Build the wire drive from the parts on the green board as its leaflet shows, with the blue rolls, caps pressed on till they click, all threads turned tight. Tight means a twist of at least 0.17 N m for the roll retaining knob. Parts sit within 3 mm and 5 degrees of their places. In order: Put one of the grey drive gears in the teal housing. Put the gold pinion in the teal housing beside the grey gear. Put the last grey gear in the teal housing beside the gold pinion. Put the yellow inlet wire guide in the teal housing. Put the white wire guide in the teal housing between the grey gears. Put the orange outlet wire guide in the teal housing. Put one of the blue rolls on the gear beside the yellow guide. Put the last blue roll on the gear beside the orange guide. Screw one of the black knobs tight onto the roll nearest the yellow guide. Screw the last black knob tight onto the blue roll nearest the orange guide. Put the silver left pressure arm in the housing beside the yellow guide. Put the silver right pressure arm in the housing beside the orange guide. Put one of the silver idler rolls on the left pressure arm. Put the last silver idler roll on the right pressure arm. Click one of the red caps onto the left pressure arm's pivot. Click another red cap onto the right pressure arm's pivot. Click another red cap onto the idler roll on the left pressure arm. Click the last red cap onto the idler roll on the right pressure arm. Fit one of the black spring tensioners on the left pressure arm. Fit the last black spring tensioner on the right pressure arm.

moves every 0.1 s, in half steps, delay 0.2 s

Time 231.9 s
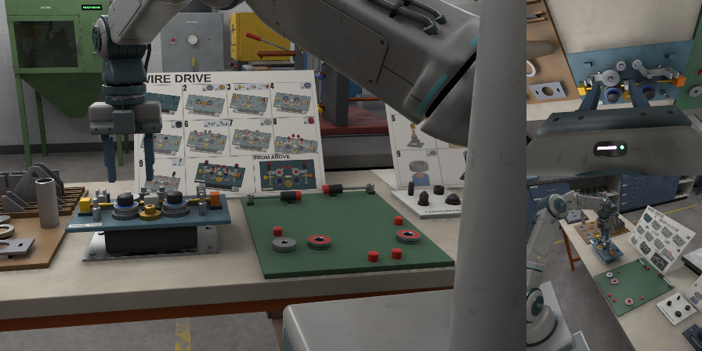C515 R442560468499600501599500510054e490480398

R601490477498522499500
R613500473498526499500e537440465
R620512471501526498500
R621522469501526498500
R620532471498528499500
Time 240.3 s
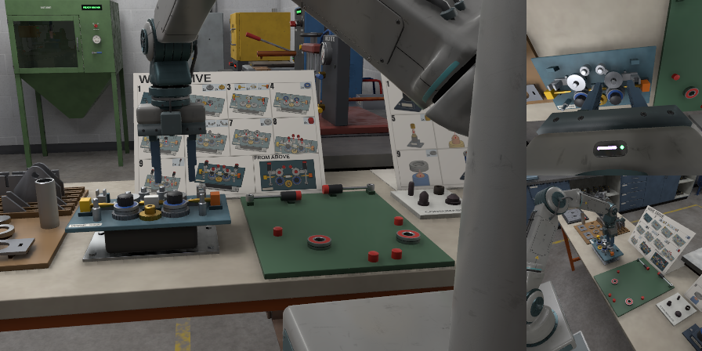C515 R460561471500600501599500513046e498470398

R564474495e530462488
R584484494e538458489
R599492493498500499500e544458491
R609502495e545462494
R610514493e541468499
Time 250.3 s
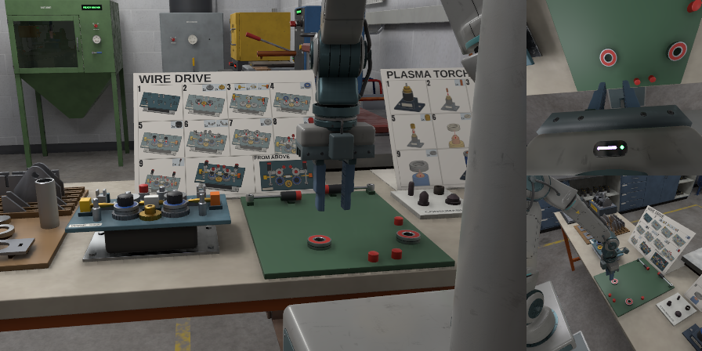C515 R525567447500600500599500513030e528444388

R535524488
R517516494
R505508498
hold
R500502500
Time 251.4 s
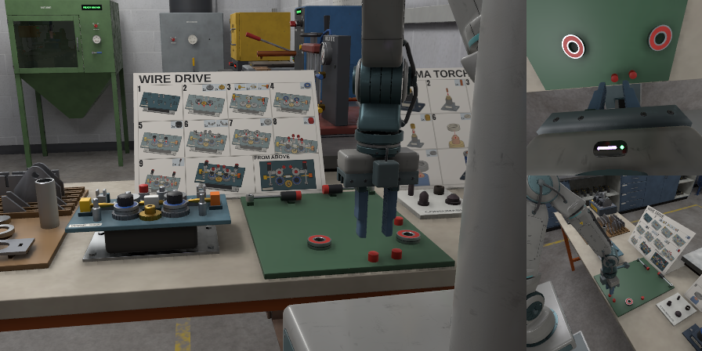C515 R540576441500600500599500513030e533444393

R500540500
R500534500
R500524500
R500512500
R500504500500500500478
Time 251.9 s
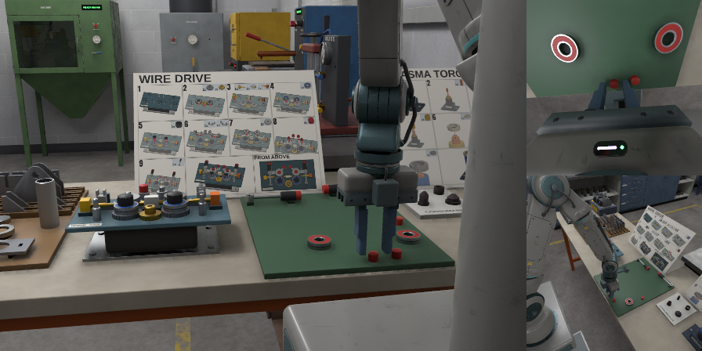C515 R540584441500600500599500513030e532448400

hold
hold
hold
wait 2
R497492501
R495484502
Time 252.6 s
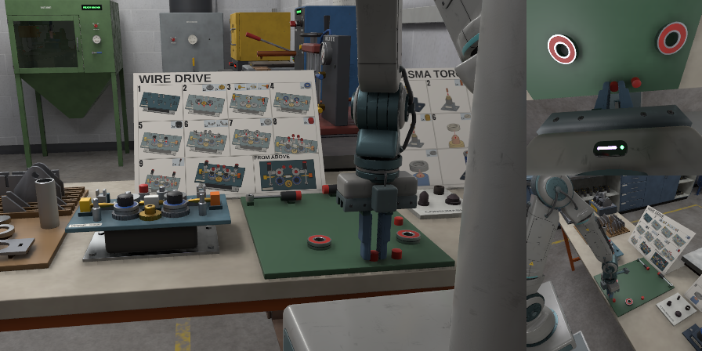C515 R540585441500600500599500513015e532449401

R484476507
R472470513
R450464519
R432458527
R414458535e458504471
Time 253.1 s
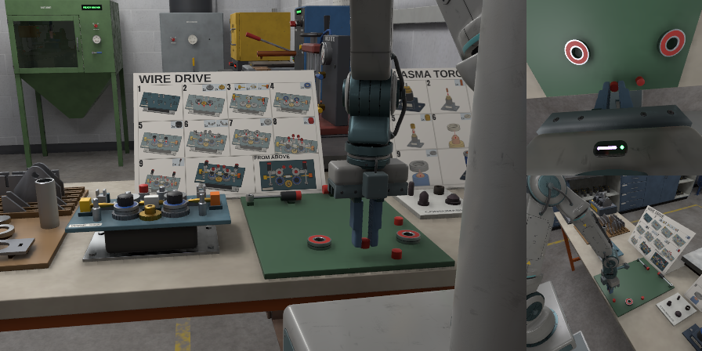C515 R536580443500600500599500513015e530447397

R398462542e451512477
R388464547e450520485
R383464549e451524494
R378464550e451528500
R376468549e448536506
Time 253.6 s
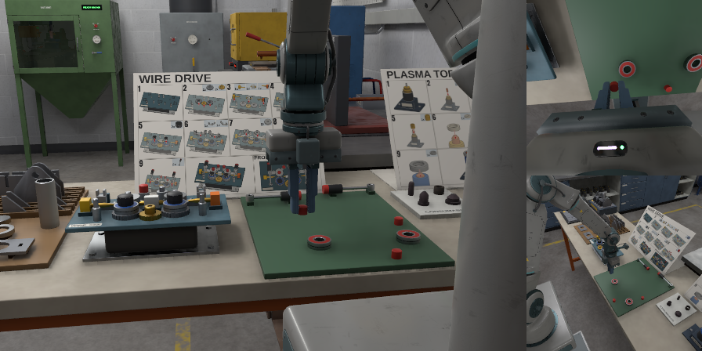C515 R510569453500600500599500513015e519449390

R378474550e448544512
R377480551
R377488551
R381496548
R395500543
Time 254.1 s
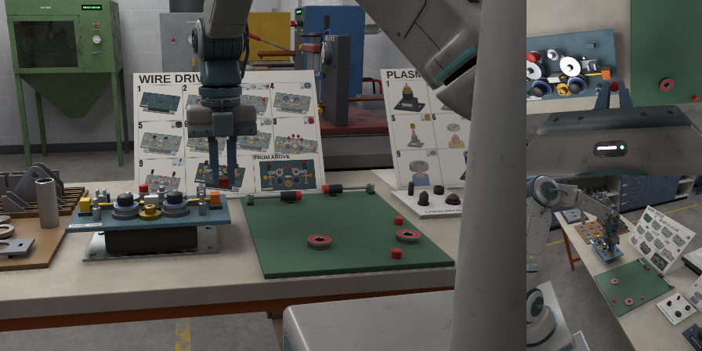C515 R478562466501600500599500513015e505460393

R414504535
R438506528
R459506518
R479506511
R494506504502500501500
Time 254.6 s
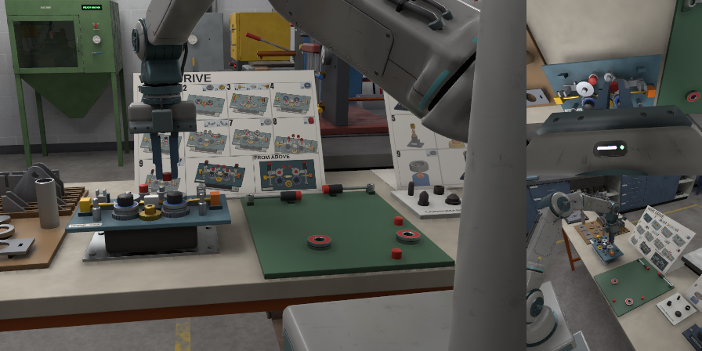C515 R454562476500600500599500513015e495477402

hold
hold
hold
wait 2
R500502500
R500506500
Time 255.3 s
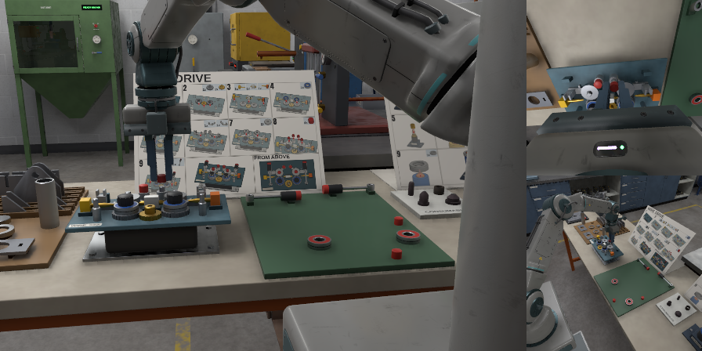C515 R453563476500600500599500513015e494479403

R500512500
R500514500
R500516500
R500516500
R500516500
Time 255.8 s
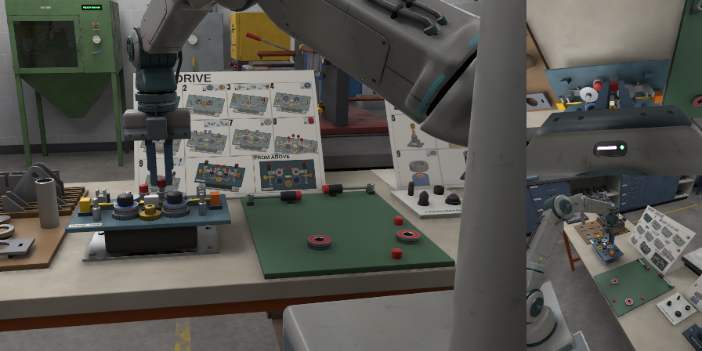C515 R452565476500600500599500513015e494480403

R502514501
R502514501
hold
R500504500
R500496500
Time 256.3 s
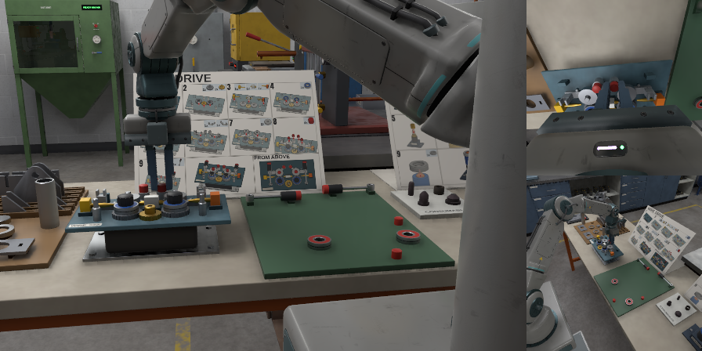C515 R452568476500600501599500513015e494481404

R500492500
hold
hold
R500490500500500500510
R500490500500500500507
hold
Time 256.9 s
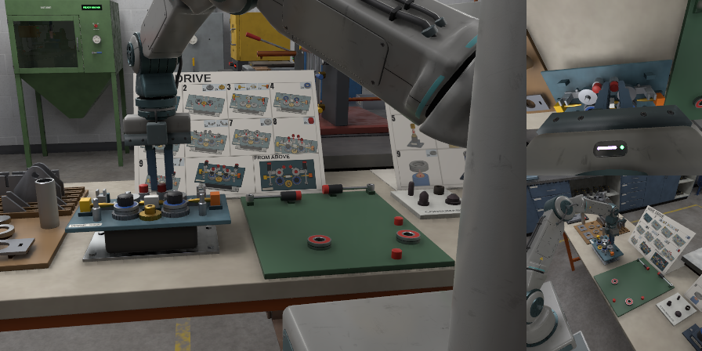C515 R452568476500600500599500513015e494481404

hold
hold
hold
R502494501
R502484501
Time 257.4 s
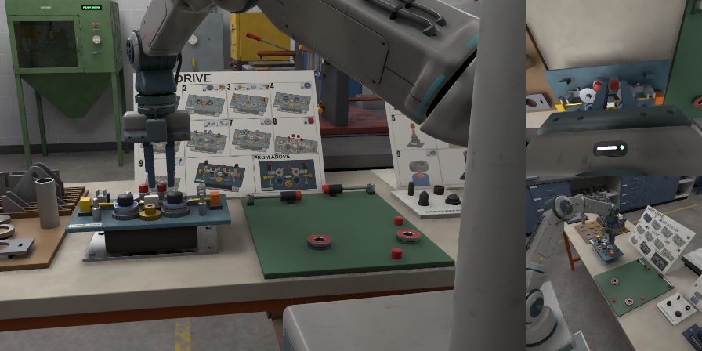C515 R452566476500600500599500513022e494481404

R504474500e502488490
R508468497e503482486
R521464491e511470483
R537464486499500502508
R557470479
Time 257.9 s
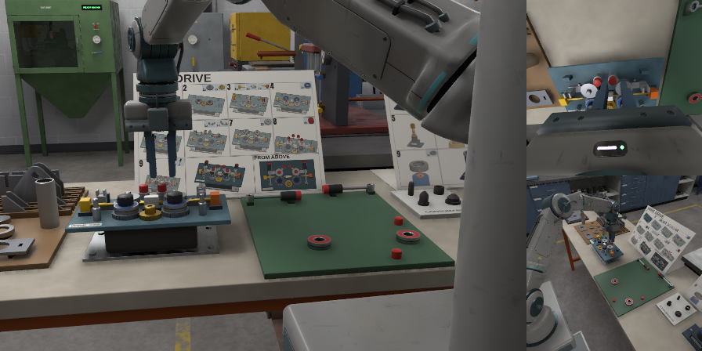C515 R454561476500600500599500513022e494478402

R575478473500500500500
R594490468
R608498464
R618506462
R621512459e549448472
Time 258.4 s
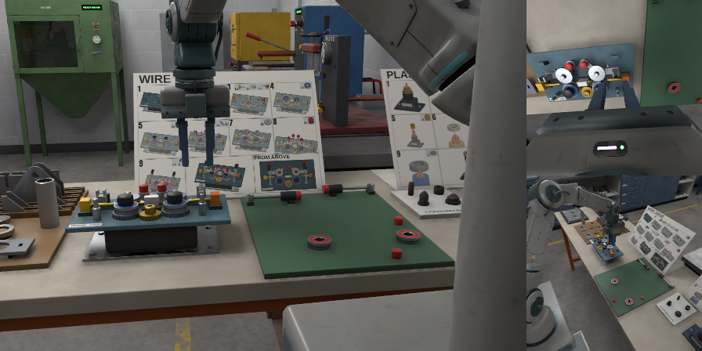C515 R473555470499600501599501513030e502464395

R619516458e547456477
R617520457e549462484
R620524460e550466492
R618528460e549472495
R618530460
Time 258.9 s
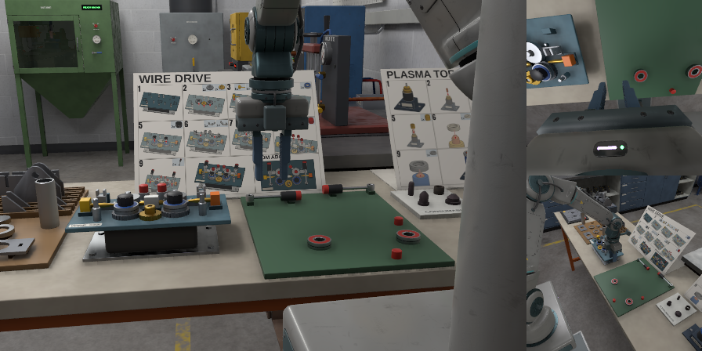C515 R504559459499600501599501513030e516450389

R616530459
R613534462
R606536464
R589536468
R572532474
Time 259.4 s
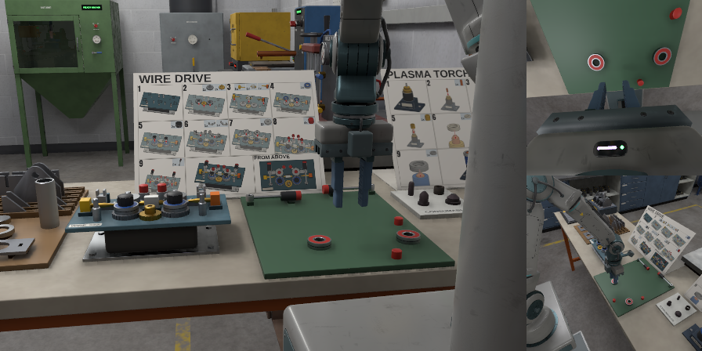C515 R532567450499600501599501513030e530444390

R551526483
R534520490
R517514494
R505508498
R498504499
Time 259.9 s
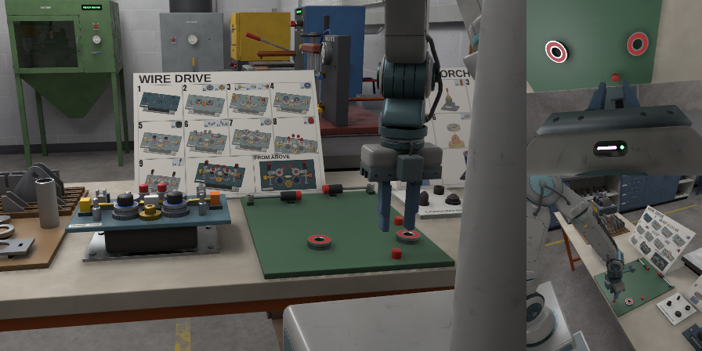C515 R550575444500600500599500513030e537444395

hold
hold
hold
R500510500
R500520500
R502532501
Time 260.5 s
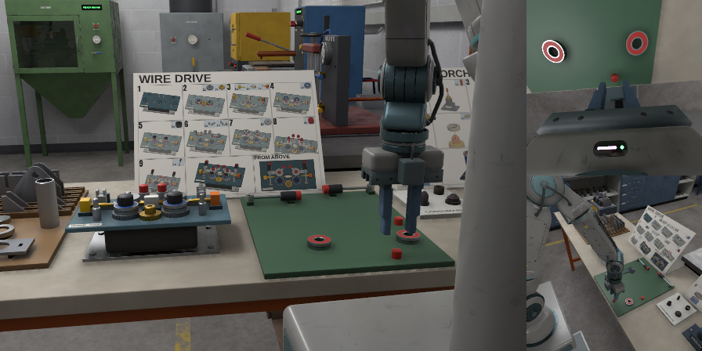C515 R550576443500600501599500513030e537444396

R500538500
R500534500e493520529
R500524500
R500512500
R500504500500500500478
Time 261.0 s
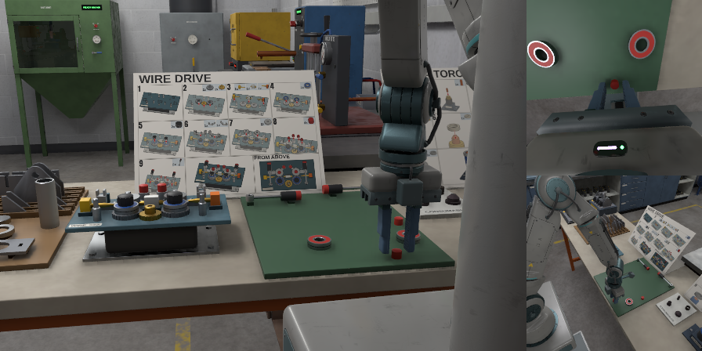C515 R550584443500600500599500513030e536448403

hold
R500500500
hold
hold
hold
R490488503
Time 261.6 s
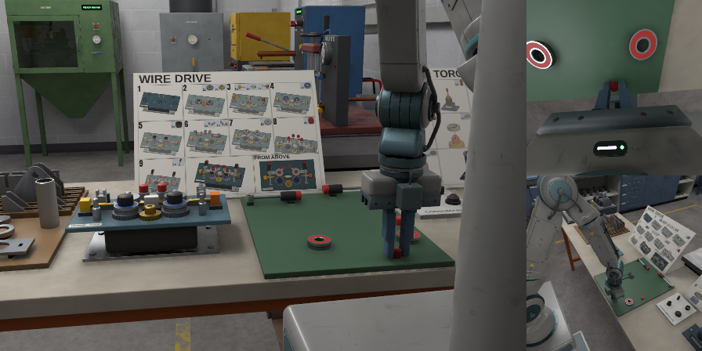C515 R550585444500600500599500513015e536449404

R477476504
R458466509
R439460513
R417454520
R401452524
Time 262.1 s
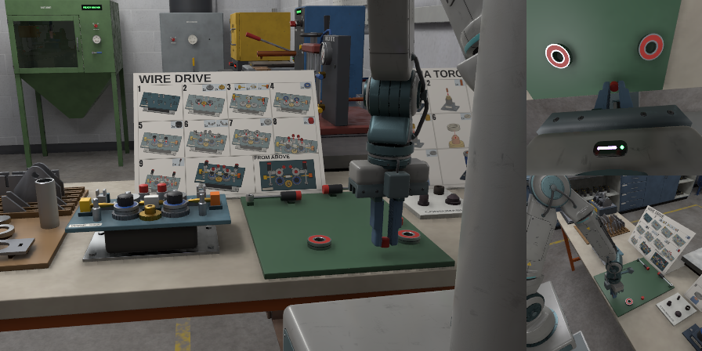C515 R545581444500600500599500513015e533448400

R387456525
R382462529
R377466530e448518480
R377466530e448522484
R376468527e450524490
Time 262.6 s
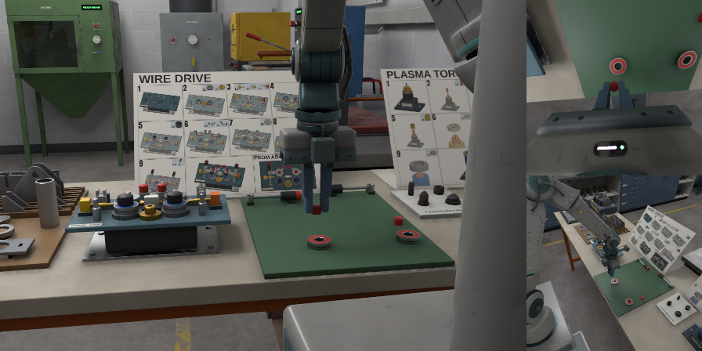C515 R515569451500600500599500513015e522447390

R376468527e453528495
R375472529e451534500
R375478529e448542508
R375484529e447550514
R375490529e448556519
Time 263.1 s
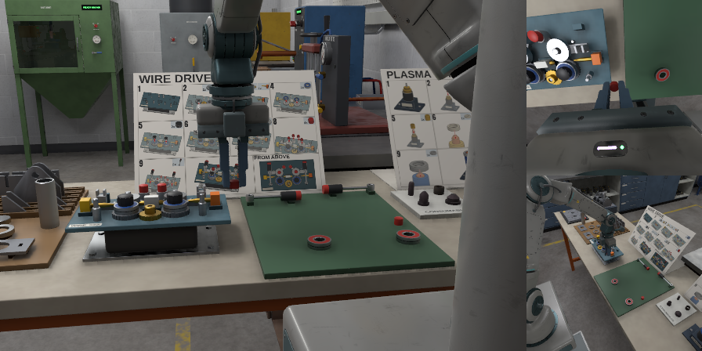C515 R486561458500600500599500513015e508455388

R377498530e449564526
R384506528e452572529
R401514524
R420514519
R445514515501500503500
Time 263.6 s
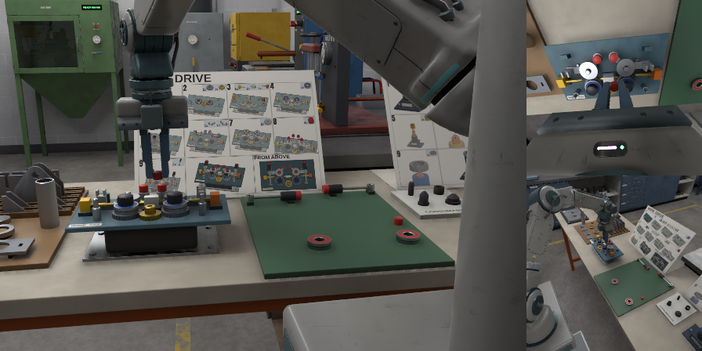C515 R453559465500600500599500513015e494471393

R464512510
R483510506
R495508502
hold
hold
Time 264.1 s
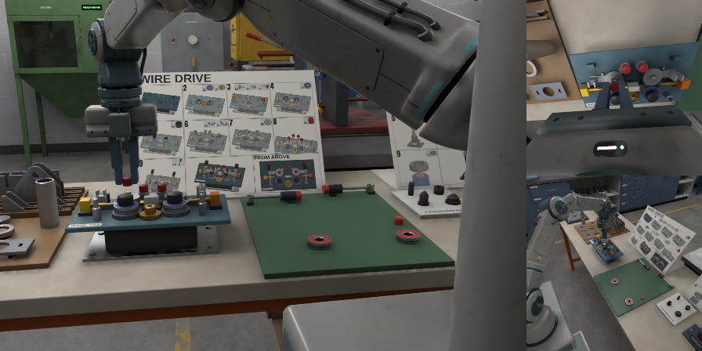C515 R439562468500600500599500513015e489483399

hold
R500500500
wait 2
R501504498
R501510498
R501514498
R500516500
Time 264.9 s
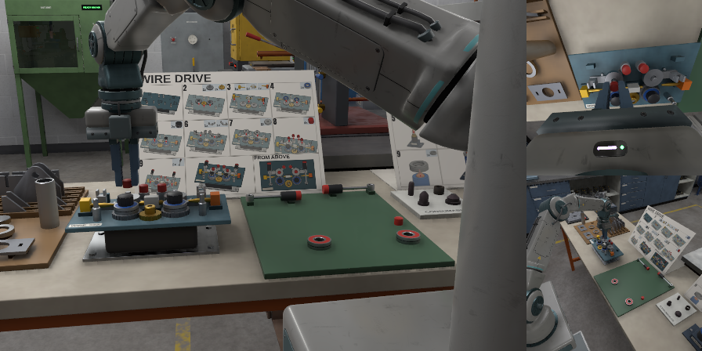C515 R439564468499600500599501513015e489483399

R500516500
R500516500
R500516500
R500514500
R500516500
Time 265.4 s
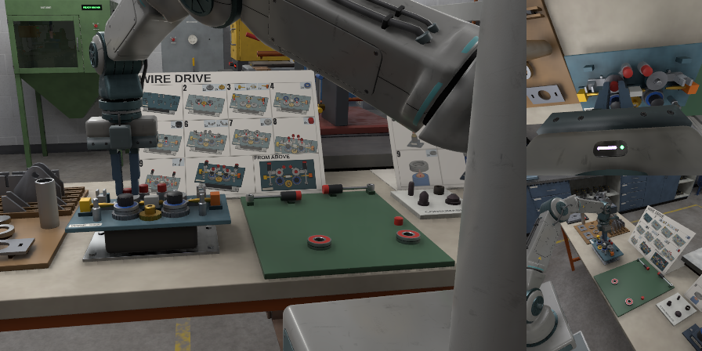C515 R439567468499600500599501513015e488484399

R500514500
R500506500
R500496500
R500494500
R500492500
hold
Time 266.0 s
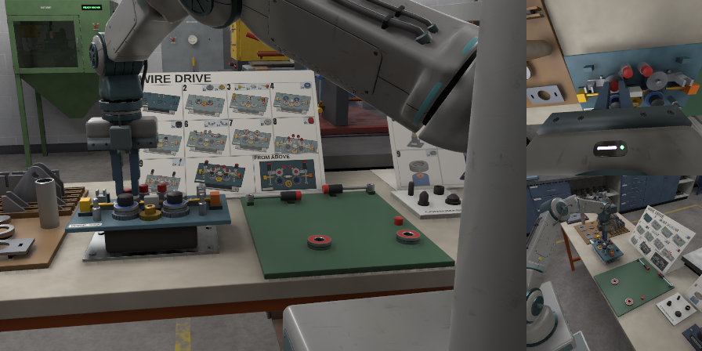C515 R439568468499600500599501513015e488484399

hold
R500494500502500501510
R500494500502500501507
hold
hold
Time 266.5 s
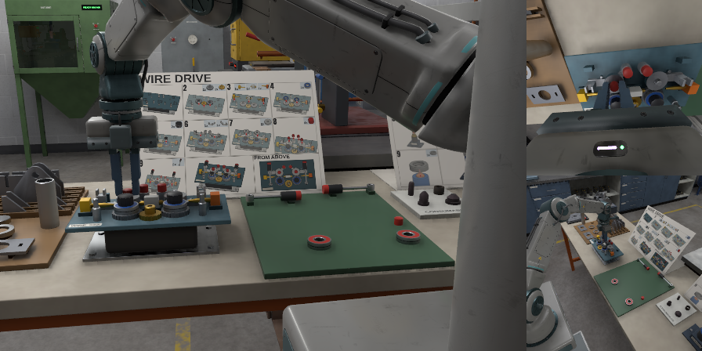C515 R439567468499600500599501513017e488484399

hold
hold
hold
R502492501
R502484501
R504472500
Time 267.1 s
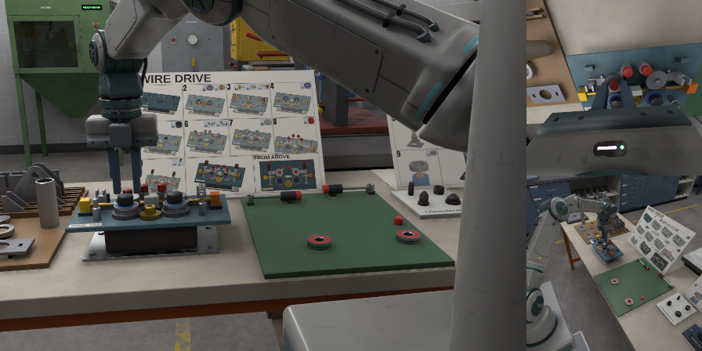C515 R439567468499600501599501513022e488484399

R511468500
R525464503
R542464503500500500508
R564470505
R585478507e530450488
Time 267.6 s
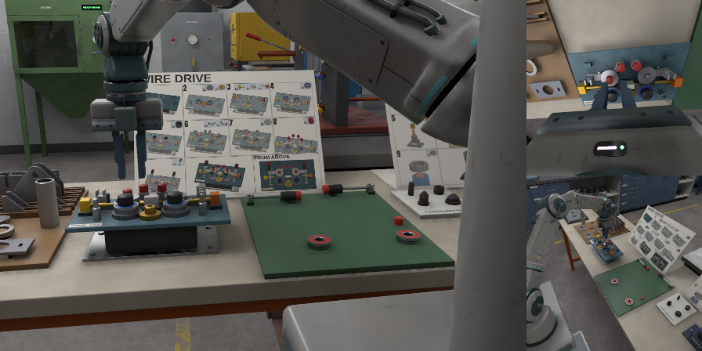C515 R443559469499600501599501513027e491479398

R605488510e536450490
R618496511e543450495
R628504513e547454501
R632508514
R631512512
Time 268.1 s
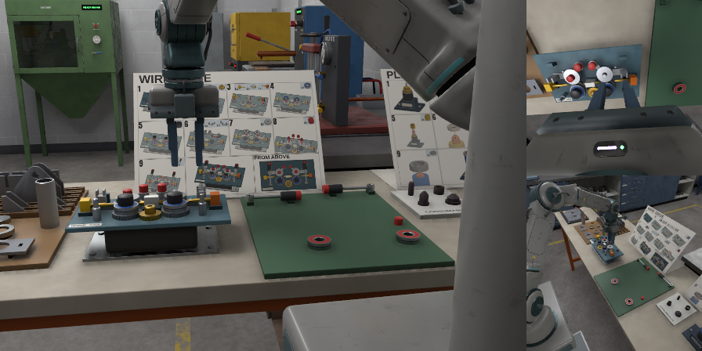C515 R468555471499600501599501513030e500466395

R631514512499500497500
R631518512
R630522513e543484523
R630526513e541490527
R628526513e544494530
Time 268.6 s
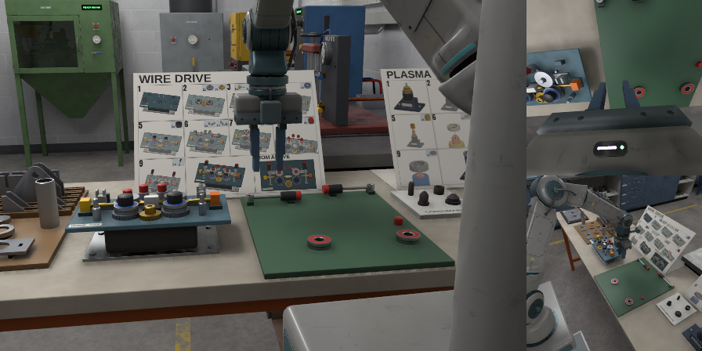C515 R503559475500600500599500513030e513457399

R629526511e547496533
R629526511e548500536
R624530511e546506541
R615534512e546512543
R597534509e541514539
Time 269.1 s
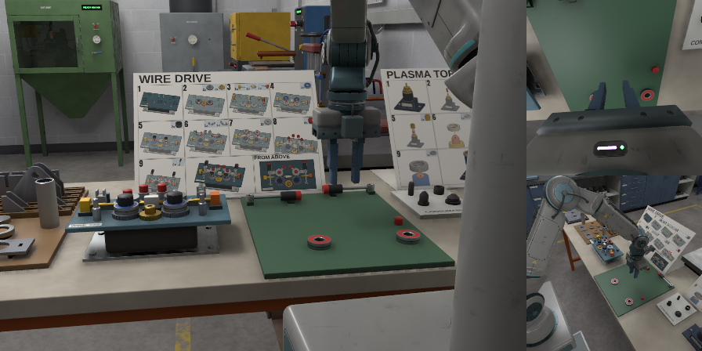C515 R537567478500600500599500513030e525455407

R579530507e535516533
R556524504e525514525
R537518504500500500500e516512519
R519512501
R506508500
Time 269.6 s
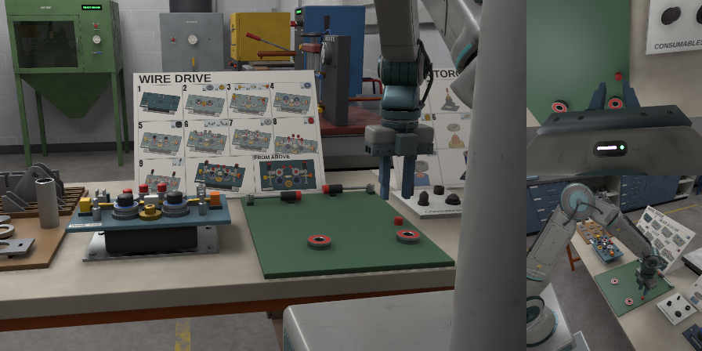C515 R559574480500600500599500513030e535459416

R500504500
R500502500
hold
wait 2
R500508500
R500520500
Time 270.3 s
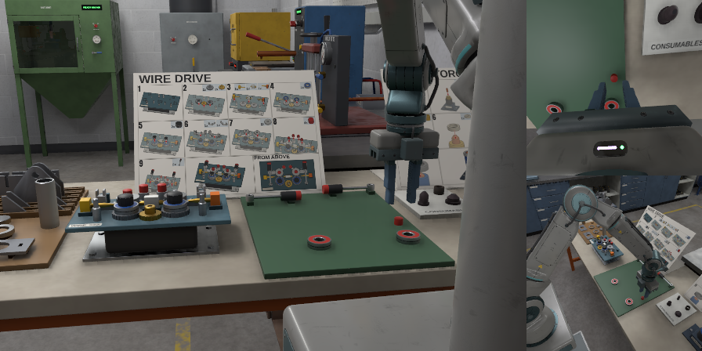C515 R560576480500600500599500513030e537460418

R500534500
R500540500
R500534500
R500522500
R500512500
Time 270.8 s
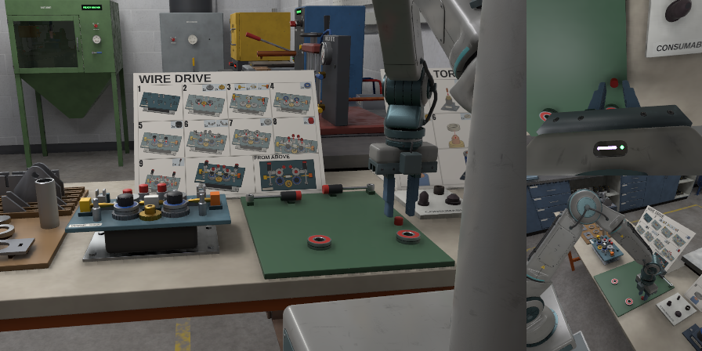C515 R560583480500600500599500513030e537463421

R502504501500500500478
hold
R500500500
hold
hold
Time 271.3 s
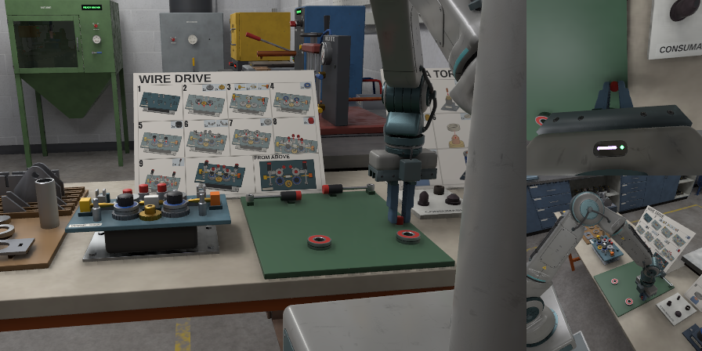C515 R560585480500600500599500513015e537465423

hold
R490488498
R477474498
R456466496
R438462493
R415456493
R398452491
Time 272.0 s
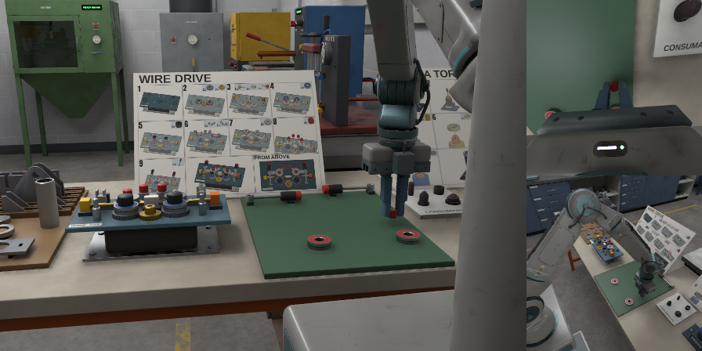C515 R556581480500600500599500513015e534462419

R386456490e445486453
R378464489e443494454
R374466488e447498458
R374468488e453500461
R376470489e455504466
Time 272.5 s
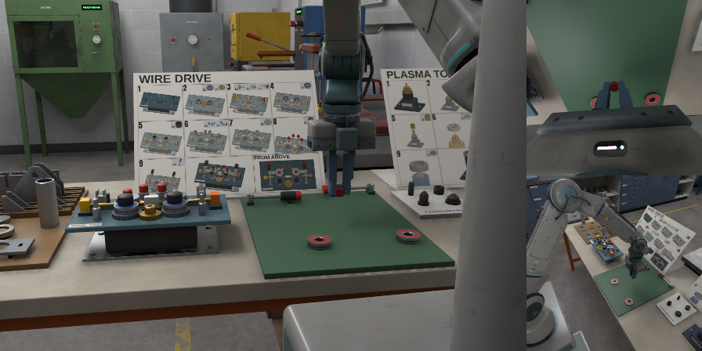C515 R532571478500600500599500513015e522458408

R373474490e455512472
R373478490e454516476
R372484487e452524479
R374492488502500501500
R378500489
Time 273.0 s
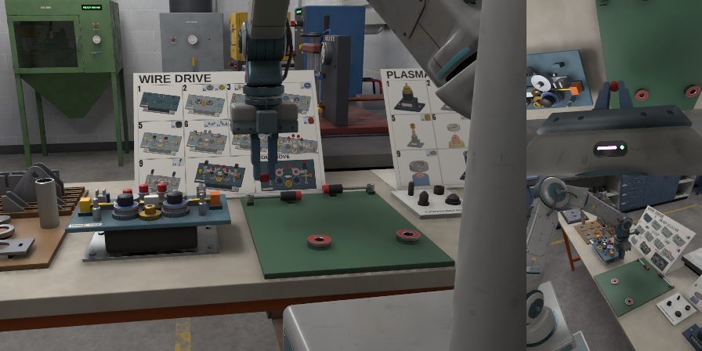C515 R498563475500600500599500513015e509460399

R392502491
R411506492
R436506495
R456506496
R477504498
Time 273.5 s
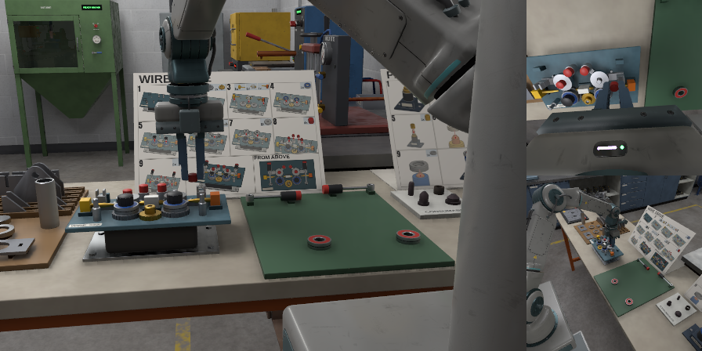C515 R465562471500600501599500513015e498469397

R494506500
hold
hold
hold
hold
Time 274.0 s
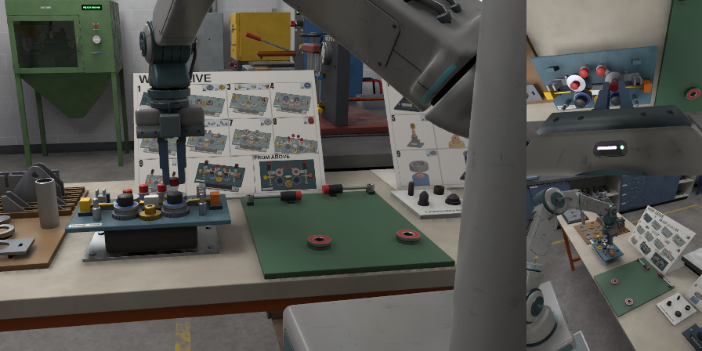C515 R459563471500600501599500513015e496472397

hold
R500504500
R501508498
R503512499
R502514501
R500516500
R500518500
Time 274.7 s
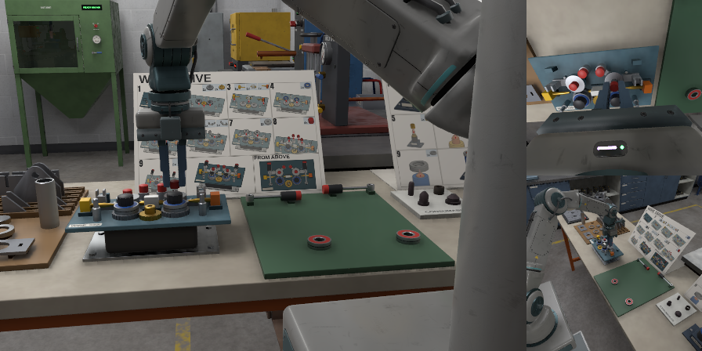C515 R459565471500600501599500513015e496472398

R500518500
R500514500
R500514500
hold
R500506500
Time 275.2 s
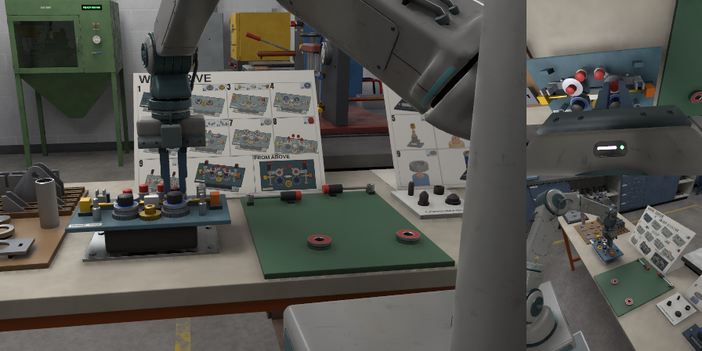C515 R459568471499600501599501513015e495474398

R500498500e496500494
R500494500e496500494
R500492500
hold
hold
hold
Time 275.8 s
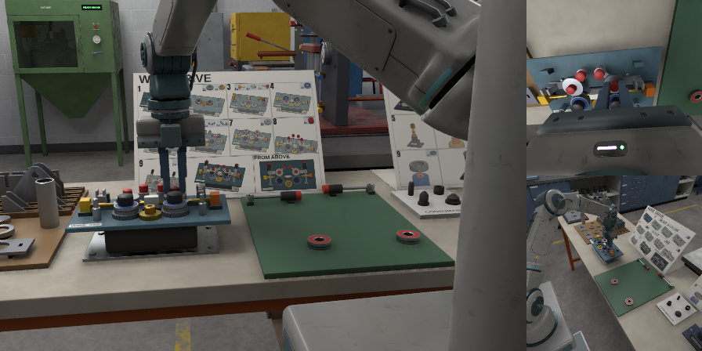C515 R459567471500600500599500513015e494474398

R502494501502500501510
R502494501502500501507
hold
hold
hold
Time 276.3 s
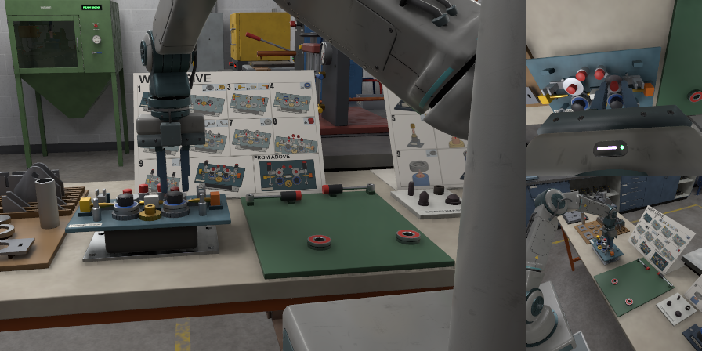C515 R459566471500600501599500513022e495474398

hold
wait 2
R500492500
R500484500
R504474501499502502500
R507470505500506500500
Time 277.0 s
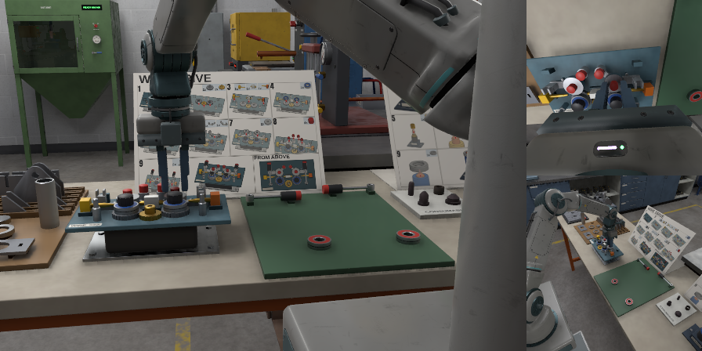C515 R459566471500600501599500513022e495473397

R517464513500514500500
R524464520500522500512
R538472534500534500500
R551482545498546499500
R565496555498558499500
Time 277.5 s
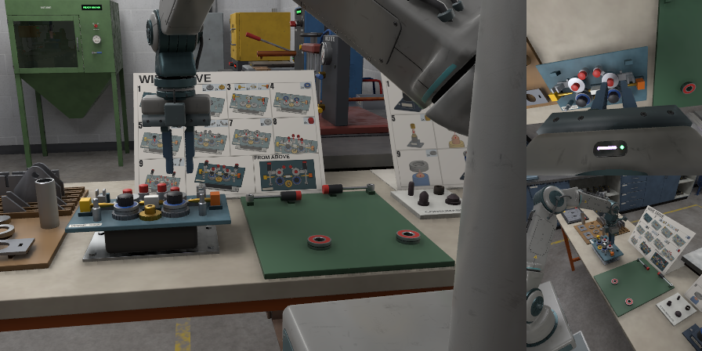C515 R461559473499600501600500506023e497470397

R574508563500566500500
R579518567500570500500
R580524569500572500500e511536549
R582532570500574500500e512544552
R582536570500574500500e517550556
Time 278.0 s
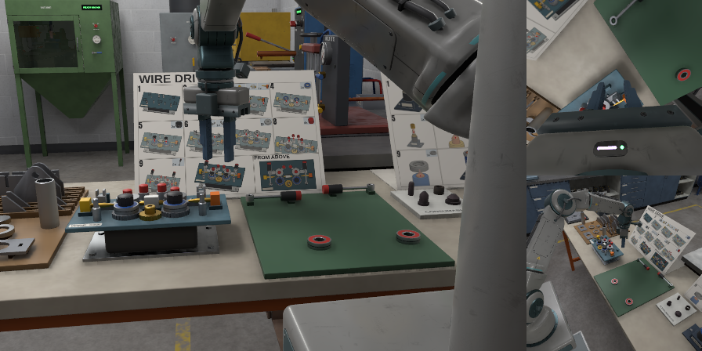C515 R479558488500600500588500452034e501474407

R579542567500572500500
R574546563502566501500
R563546554502556501500
R552538543500546500500
R537530531500532500500
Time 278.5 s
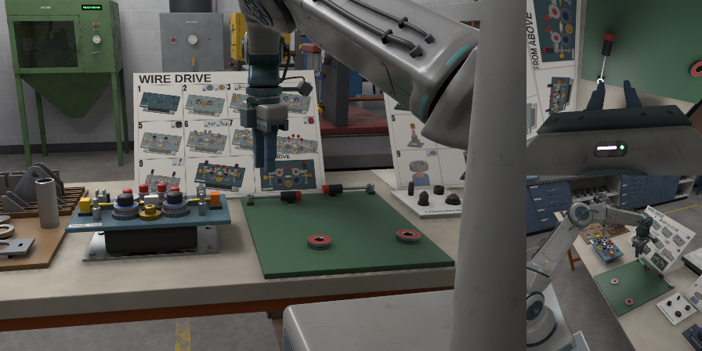C515 R500568506500600500540500408034e506487421

R524524520500520500500
R512516509501510498500
R503508503
R498502499502500501500
hold
